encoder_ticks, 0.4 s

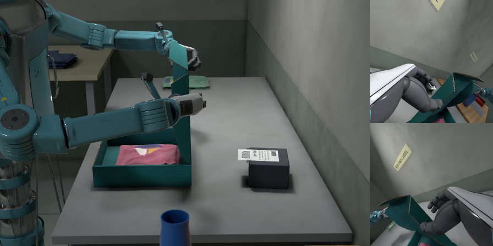R joints 45 52 -36 85 131 -50 10, 540 -202 271, -19 95 -23, 98 19 -2, 37, tips 15 21 124, 21 73 125, 4 73 126. L joints 53 53 -49 84 138 -44 6, 544 176 269, -22 -95 -23, -98 22 2, 37, tips 15 -21 124, 21 -73 125, 4 -73 125. Torso joints 331. Base. Camera 533 -1470 681, 1 94 -35, 100 -2 -1
2560,2639,1636,3010,3535,1484,2163,37,15,21,124,21,73,125,4,73,126,2650,2649,1489,3008,3617,1542,2118,37,15,-21,124,21,-73,125,4,-73,125,331,0,0,2048

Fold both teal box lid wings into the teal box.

2696,2490,1610,2730,3560,1224,2069,39,15,20,124,21,74,125,4,74,126,2750,2486,1487,2718,3645,1266,2029,39,15,-20,124,21,-74,125,4,-74,125,331,0,0,2048
